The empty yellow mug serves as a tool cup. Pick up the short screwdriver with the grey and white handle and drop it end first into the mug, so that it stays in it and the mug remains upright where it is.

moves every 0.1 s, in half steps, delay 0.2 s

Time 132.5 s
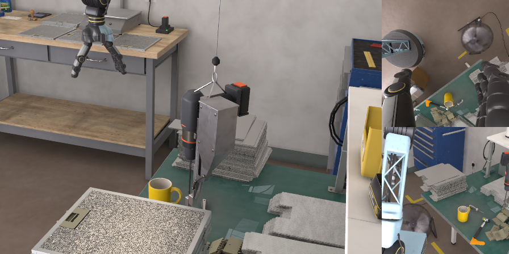C524 R419646714500600500588500548152t500408676i530590678m500590678r470590678e360528627

hold
R504500496t500503500i500497500m500497500r500497500
R509502491500502500500t500507500i500493500m500493500r500493500
R523506482500504500500t500510500i500490500m500490500r500490500
R534512471500506500500t500510499i500490499m500490499r500490499
R549518458500508500500t500509499i500490499m500490499r500490499
R562522447500508500500t500507500i500490500m500490500r500490500
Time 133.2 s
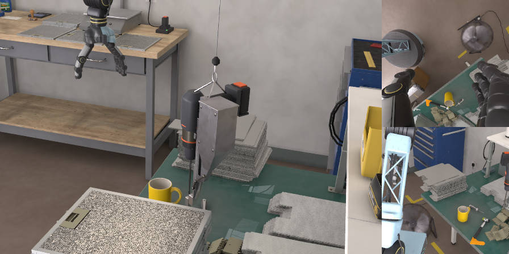C524 R423647711500600500589500546137t500418676i530579678m500579678r470579678e362529626

R575528437500510500500t500506500i500490500m500490500r500490500
R582534431500512500500t500507500i500490500m500490500r500490500
R586538426500514500500t500507500i500489500m500489500r500489500
R586538426500514500500t500508499i500489500m500489500r500489500
R584542429500512498500t500508499i500489500m500489500r500489500
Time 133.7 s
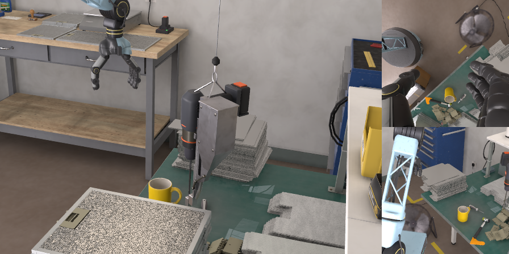C524 R439653698500600500592500539113t500428676i530564678m500564678r470564678e368532622

R586544428500512498500t500509500i500489500m500489500r500489500
R584546429500512498500t500509500i500489500m500489500r500489500
R584548429500512500500t500510500i500489500m500489500r500489500
R584550429500512498500t500511500i500489500m500489500r500489500
R584550431500512498500t500510500i500488500m500488500r500488500
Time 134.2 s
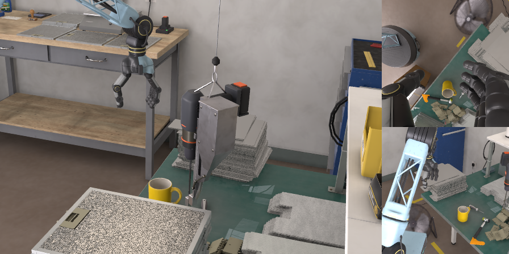C524 R461664680500600500596500528084t500439676i530547678m500547678r470547678e380541616

R582552431500514498500t500510500i500488500m500488500r500488500
R580554431500514498500t500511500i500495500m500495500r500495500
R581556433500512498500t500511500i500495500m500495500r500495500
R581556433500512498500t500512500
R580556431500512498500t500512500i500497500m500497500r500497500
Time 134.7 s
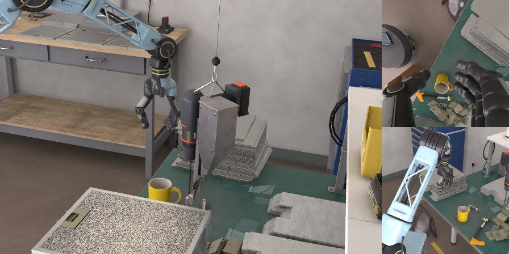C524 R482677662500600500599500517055t500454676i530533678m500533678r470533678e392553611

R581558433500514498500t500504499i500497499m500497499r500497499
R579560433500514498500t500512496i500492498m500492498r500492498
R579562435500514498500t500502500i500500501m500500501r500500501
R579562435500514498500t500504499i500499500m500499500r500499500
R579562435500514498500t500499502i500503501m500503501r500503501
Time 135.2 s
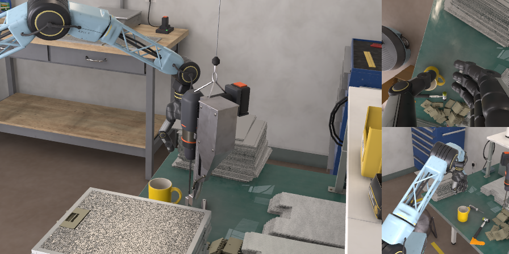C524 R504694644499600500600501505033t500469674i530526677m500526677r470526677e407576606

R573560438500514498500i500502500
R567558442500514498500
R558550453500514498500
R547542462500512498500m500501500r500501500
R534528473500508498500
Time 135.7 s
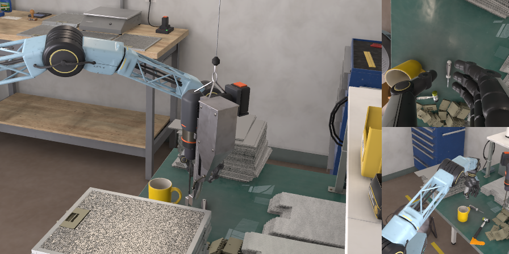C524 R522708629499600500600501492037t500468676i530529678m500529678r470529678e416602603

R522518480500504498500
R513508489500502498500
R504504496500502498500
hold
hold
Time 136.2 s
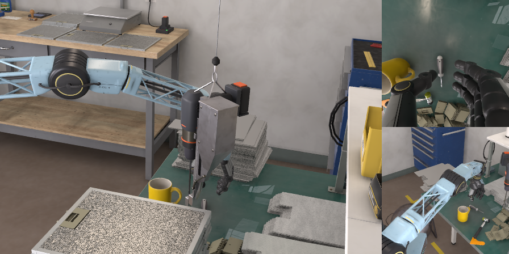C524 R528713624499600500599501488037t500468676i530529678m500529678r470529678e418614603

hold
R498506500
R494516499500498502500
R490532497501496506500
R488544495501496508500
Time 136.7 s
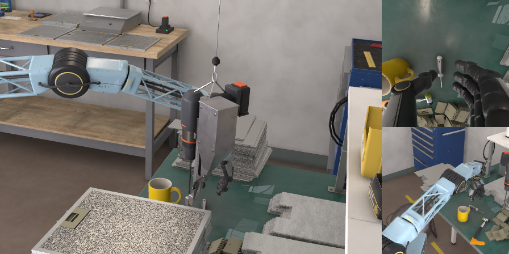C524 R527714624500600500599500488037t500468676i530529678m500529678r470529678e418613603

R485552493501496508500
R486550495501498506500
R488546497500498504500
R492540499
R496532498
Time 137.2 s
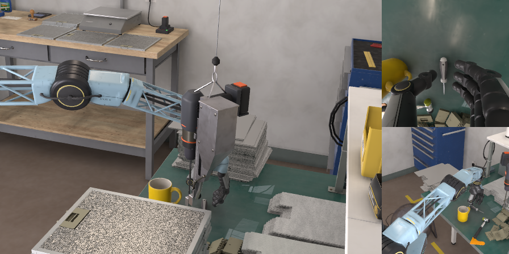C524 R524726623494600501599506491038t500468676i530529678m500529678r470529678e419624604

R498526498500500500500
R498518500
R498512500
hold
hold
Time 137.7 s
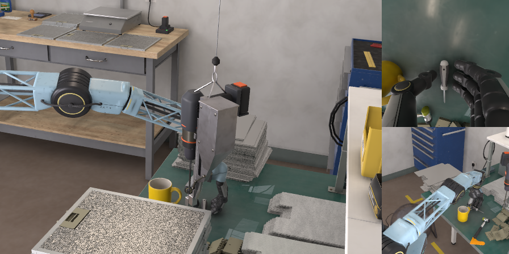C524 R523732623493600501599507491037t500468676i530529678m500529678r470529678e419628604

hold
Rt500502500i500499501m500499501r500499501
Rt500506500i500496501m500496501r500496501
Ri500496500m500496500r500495500
Rt500506500i500494500m500494500r500494500
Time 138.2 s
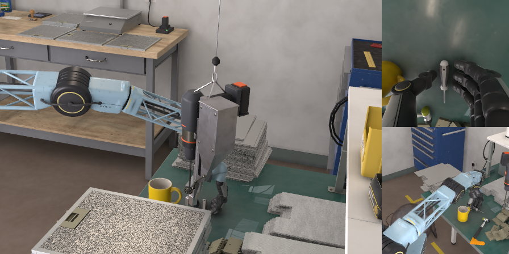C524 R523732623494600501599506491034t500470676i530528678m500528678r470528678e419628604

Rt500506500i500494500m500494500r500494500
Rt500506500i500495500m500495500r500495500
Rt500506500i500495500m500495500r500494500
Rt500500499i500495500m500495500r500494500
Rt500499500i500495500m500495500r500495500
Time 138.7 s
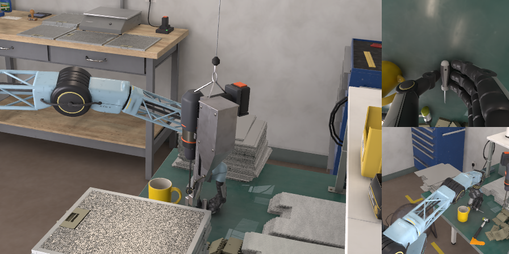C524 R523732623494600501599506491019t500479676i530521678m500521678r470520678e419628604

Ri500495500m500500499r500500499
Ri500495500m500501500r500501500
Rt500502500i500499500m500499500r500499500
Rt500507497i500498499m500496499r500495499
Rt500513495i500496498m500493498r500493498
